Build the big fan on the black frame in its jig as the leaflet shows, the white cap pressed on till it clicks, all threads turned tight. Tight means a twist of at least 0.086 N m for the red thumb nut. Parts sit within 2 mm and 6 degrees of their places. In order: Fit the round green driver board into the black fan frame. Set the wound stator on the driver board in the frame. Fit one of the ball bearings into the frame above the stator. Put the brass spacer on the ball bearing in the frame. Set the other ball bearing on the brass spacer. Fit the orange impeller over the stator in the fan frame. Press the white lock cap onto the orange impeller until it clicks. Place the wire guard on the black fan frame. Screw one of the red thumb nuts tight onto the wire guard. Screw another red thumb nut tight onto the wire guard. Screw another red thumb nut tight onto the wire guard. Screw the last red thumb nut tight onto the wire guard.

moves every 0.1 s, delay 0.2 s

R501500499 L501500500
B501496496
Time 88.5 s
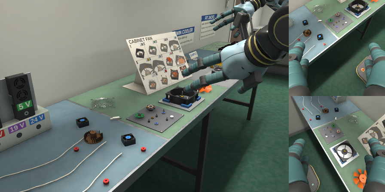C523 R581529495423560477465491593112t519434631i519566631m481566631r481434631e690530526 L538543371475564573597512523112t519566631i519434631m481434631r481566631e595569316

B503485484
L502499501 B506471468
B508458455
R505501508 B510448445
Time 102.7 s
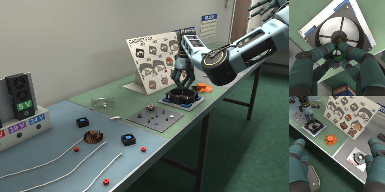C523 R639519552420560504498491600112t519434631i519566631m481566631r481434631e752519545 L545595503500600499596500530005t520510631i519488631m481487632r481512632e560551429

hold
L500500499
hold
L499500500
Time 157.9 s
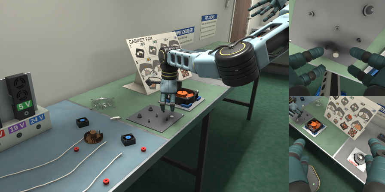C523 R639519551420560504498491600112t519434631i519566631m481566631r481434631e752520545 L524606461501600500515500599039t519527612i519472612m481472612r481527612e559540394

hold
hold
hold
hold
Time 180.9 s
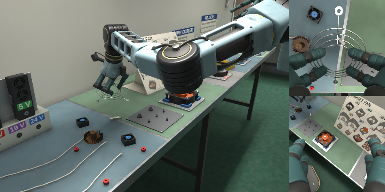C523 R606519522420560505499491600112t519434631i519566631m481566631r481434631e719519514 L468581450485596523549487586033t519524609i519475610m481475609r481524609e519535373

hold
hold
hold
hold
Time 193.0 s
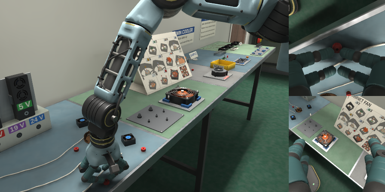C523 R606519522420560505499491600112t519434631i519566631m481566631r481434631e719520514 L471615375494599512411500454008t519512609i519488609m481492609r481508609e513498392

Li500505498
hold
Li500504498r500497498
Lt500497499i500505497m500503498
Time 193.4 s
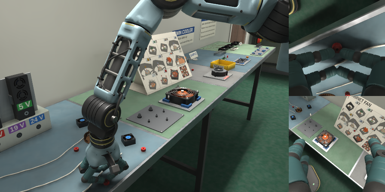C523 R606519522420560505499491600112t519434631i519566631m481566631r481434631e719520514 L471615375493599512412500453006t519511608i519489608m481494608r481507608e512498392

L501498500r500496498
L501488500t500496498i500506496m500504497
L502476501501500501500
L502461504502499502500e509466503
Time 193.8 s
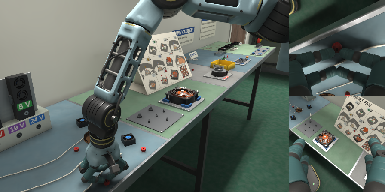C523 R606519522420560505499491600112t519434631i519566631m481566631r481434631e719520514 L471615375494599512412500453006t519511609i519489608m481494608r481506607e513498392

L503450511504499504500t500495497i500507496m500505497r500495497
L505448524506498506500i500508495m500506496r500494496
L507452537508498508500t500494496i500509494m500507495
L509465550509498509500r500493495
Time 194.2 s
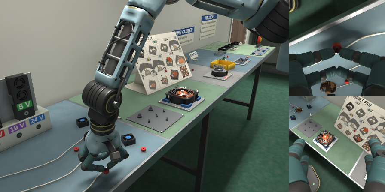C523 R606519522420560505499491600112t519434631i519566631m481566631r481434631e719520514 L471604377491599514412499453006t519511609i519489608m481494608r481506607e515488393

L509477558510498510500i500510493m500507495
L510489563510498510500
L509496564510498510500
L510499561510498510500
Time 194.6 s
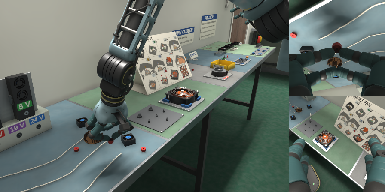C523 R606519522420560505499491600112t519434631i519566631m481566631r481434631e719520514 L474591393480595524414494450006t519511609i519489609m481495607r481506607e523473393

L512500559509498509500i500509494e506539401
L516500561509498508500i500510494e503563407
L518500566509499510500e497572439
L520498567510498512500i500510493
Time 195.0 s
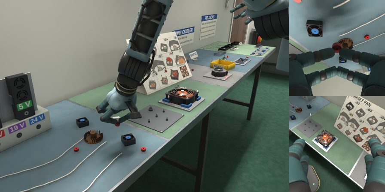C523 R606519522420560505499491600112t519434631i519566631m481566631r481434631e719520514 L476590414468589533416490446006t519511609i519489609m481495607r481506607e525475372

L524498567510498512500
L529497564509498510500
L535497559507498507500
L539498553503497503500
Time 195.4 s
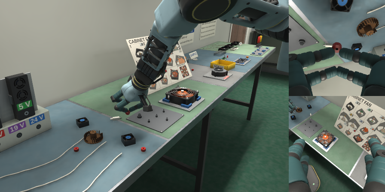C523 R606519522420560505499491600112t519434631i519566631m481566631r481434631e719520514 L483590436458581541419486444006t519511609i519489609m481495607r481506607e523499356

L541498548498495498500
L543499544494492492500
L545499541491490488500
L548499538490490485500
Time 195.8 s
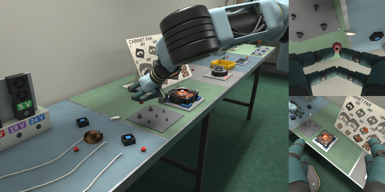C523 R606519522420560505499491600112t519434631i519566631m481566631r481434631e719520514 L496589456452577543421485440006t519511609i519489609m481495607r481506607e520520361

L551499535490489484500
L552499533491489484500
L552499532492489484500e511530562
L551501531492489484500
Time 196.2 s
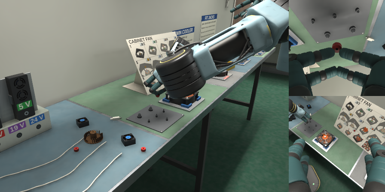C523 R606519522420560505499491600112t519434631i519566631m481566631r481434631e719520514 L512589470461588529427490432006t519511609i519489609m481495607r481506607e520542378

L550503531493489484500
L547509529493490485500
L543513527495491486500
L534518520497494490500
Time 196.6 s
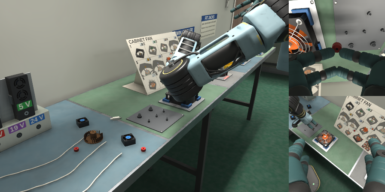C523 R606519522420560505499491600112t519434631i519566631m481566631r481434631e719520514 L528590479474595516435495424006t519511609i519489609m481495607r481506607e525552399

L522520513499496494500
L511516505
L504509501
hold
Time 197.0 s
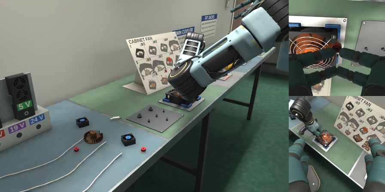C523 R607519522420560505499491600112t519434631i519566631m481566631r481434631e719519514 L543596489488599508443500418006t519511609i519489609m481495607r481506607e532556411

hold
hold
hold
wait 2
L499500498
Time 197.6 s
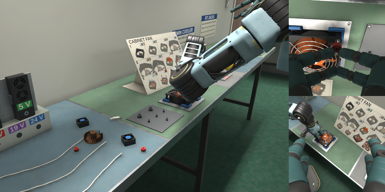C523 R606519522420560505499491600112t519434631i519566631m481566631r481434631e719520514 L544598489488599508443500418006t519511609i519489609m481495607r481506607e533557411

hold
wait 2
L498500499
L497500499
L497501499
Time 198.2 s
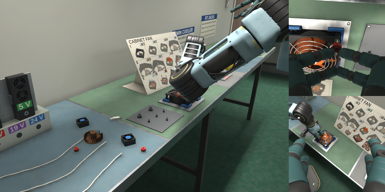C523 R606519522420560505499491600112t519434631i519566631m481566631r481434631e719520514 L543598489488599508443500418006t519511609i519489609m481495607r481506607e533557411

L499502499
L500505498
L500508498
L500510499
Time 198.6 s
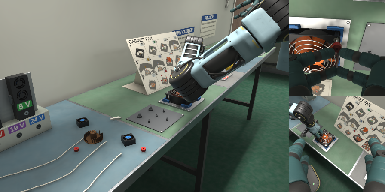C523 R606519522420560505499491600112t519434631i519566631m481566631r481434631e719520514 L543599489488599508443500418006t519511609i519489609m481495607r481506607e532557411

L500510500500504500500
L503506502500525500500
L506503504500549500500
L509501505500566500500t500495497m500506496r500494496
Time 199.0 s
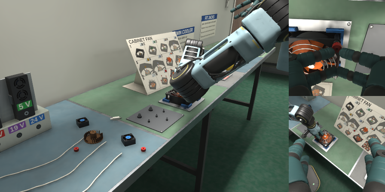C523 R607519522420560505499491600112t519434631i519566631m481566631r481434631e719520514 L543602489489599508440500420005t519511609i519489609m481495607r481506607e533558410

L511501503500572500500t500494497i500510492m500507495
L512501500500574501500
L513501498500575501500r500493495
L512501495500575500500
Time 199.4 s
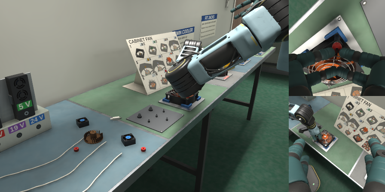C523 R607519522420560505499491600112t519434631i519566631m481566631r481434631e719519514 L546602492497599513402500482005t519511609i519489609m481495608r481506607e529554410

L511501492500575499500
L509501489500575499500
L507501488500575500500
L504501486500575500500
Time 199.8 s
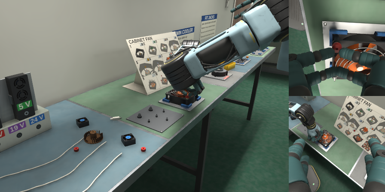C523 R607519522420560505499491600112t519434631i519566631m481566631r481434631e719520514 L551602490508599510424500565005t519511609i519489609m481495608r481506607e526549411

L501501485500575500500
L498501485499575499500
L495501486499575500500
L493501487499575500500
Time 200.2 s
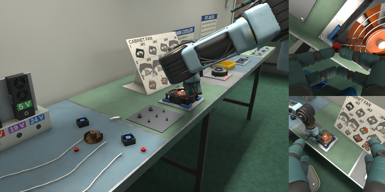C523 R607519522420560505499491600112t519434631i519566631m481566631r481434631e719520514 L553602486513599500504499600005t519511609i519489609m481495608r481506607e524545412

L490501488500575500500
L488501491499574499500
L487500493499574500500
L486500496499575500500
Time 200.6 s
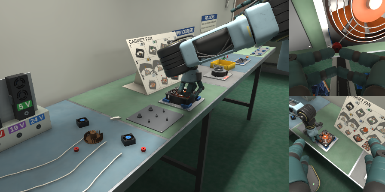C523 R607519522420560505499491600112t519434631i519566631m481566631r481434631e719520514 L551602481508599490580500560005t519511609i519489609m481495608r481506607e522541415

L486500499499575500500
L486500502499575500500
L487500505500575501500
L489500507500574501500
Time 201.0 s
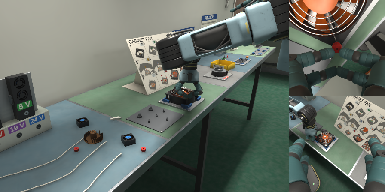C523 R606519522420560505499491600112t519434631i519566631m481566631r481434631e719520514 L546602480497599487597500475005t519511609i519489609m481495608r481506607e521537417

L491500509500570501500
L494500506499549500500
L497500503500526500500
hold
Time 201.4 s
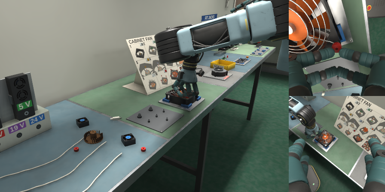C523 R606519522420560505499491600112t519434631i519566631m481566631r481434631e719520514 L542602483488599494544500410005t519511609i519489609m481495608r481506607e520533418

hold
hold
L501501499500499500500t500496497i500508494m500505496r500495496
L502501499500498500500t500499499i500503498m500502499r500498499
Lt500501500i500499500m500499500r500501500
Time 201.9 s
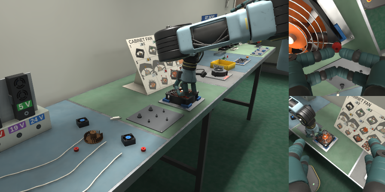C523 R607519522420560505499491600112t519434631i519566631m481566631r481434631e719520514 L542602484487599496531500405005t519511609i519489609m481495608r481506607e519532418

L502501498500494500500t500503500i500496500m500497500r500503500
L504501495500474500500t500505500i500495500m500496499r500505499
L506500492500451500500
L508500491500435500500t500501500i500498500m500494500r500505500
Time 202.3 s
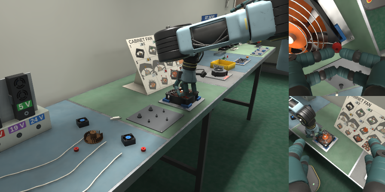C523 R606519522420560505499491600112t519434631i519566631m481566631r481434631e719520514 L542603484487599495534500406007t519512608i519488608m481493608r481507608e520532418

L509499493500429500500m500495501r500504501
L511500494500427500500i500501500
L511500496500426500500m500498501r500502501
L511500499500426500500r500502501
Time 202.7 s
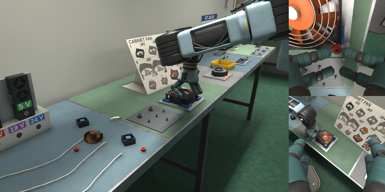C523 R606519522420560505499491600112t519434631i519566631m481566631r481434631e719519514 L545603482493599488585500447014t519515609i519484609m481487608r481512607e521535418

L511500501500427500500
L510499504500427500500t500501501r500501501e505515494
L509499506500427500500
L507500508500426500500
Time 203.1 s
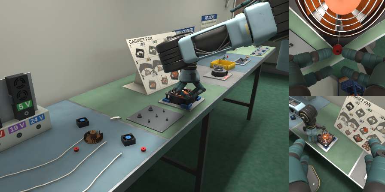C523 R606519522420560505499491600112t519434631i519566631m481566631r481434631e719519514 L549603481505599487595500532013t519514609i519485609m481486609r481515608e522539416

L505500509500426500500
L503500509500427500500
L501500510500427500500
L498500510500427500500
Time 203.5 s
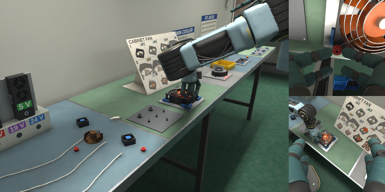C523 R606519522420560505499491600112t519434631i519566631m481566631r481434631e719520514 L552603484513599495536500593014t519515609i519485609m481486609r481515609e523544414

L496499509501426500500
L493499508501426500500
L491499506501427500500
L490500504500427500500
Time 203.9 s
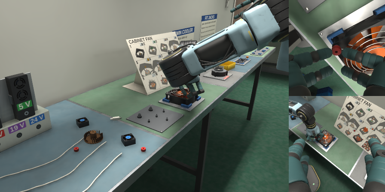C523 R606519522420560505499491600112t519434631i519566631m481566631r481434631e719520514 L551603488512599507451500587014t519515609i519485609m481486609r481515609e525547411

L490500502500427500500
L490500499500426500500
L489500497501426500500
L490500494501426500500
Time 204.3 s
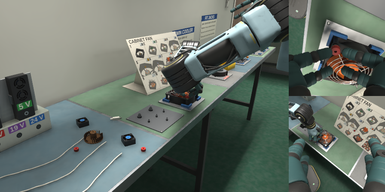C523 R606519522420560505499491600112t519434631i519566631m481566631r481434631e719520514 L548603490504599513404500528014t519515609i519485609m481486609r481515609e527551409

L491500493501431500500
L494499494500451500500
hold
hold
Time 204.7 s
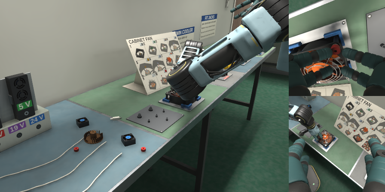C523 R606519522420560505499491600112t519434631i519566631m481566631r481434631e719520514 L544603490492599512418500443014t519515609i519485609m481486609r481515609e531556409

L500500499500498501500
hold
hold
Lt500495500i500505501m500505501r500495500
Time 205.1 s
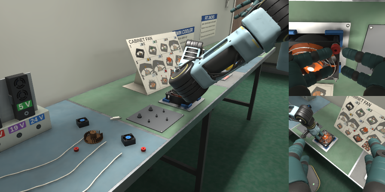C523 R606519522420560505499491600112t519434631i519566631m481566631r481434631e719520514 L543603489489599508440500420014t519515609i519485609m481486609r481515609e532557410

L500500499500499500500i500505500m500505500
Lt500495499i500499500m500505500r500495500
L500500499500498500500t500499500m500505500r500495500
L500500499500498500500i500498500m500505500r500495500
